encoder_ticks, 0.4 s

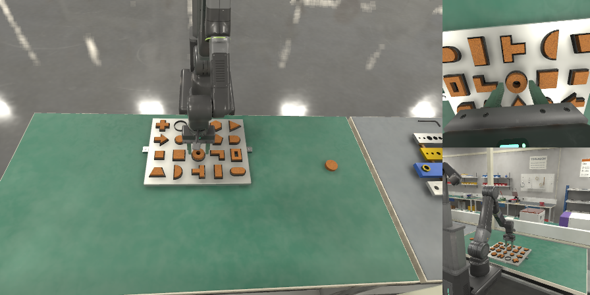R joints -4 30 109 0 42 3, 435 -42 54, 0 0 -100, 0 -100 0, 53. Torso joints 421. Base. Camera 1004 -47 853, -59 9 -80, 6 100 7
2008,2387,3285,2047,2521,2086,53,421,0,0,2048

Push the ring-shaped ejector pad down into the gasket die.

2008,2385,3282,2047,2527,2086,26,421,0,0,2048
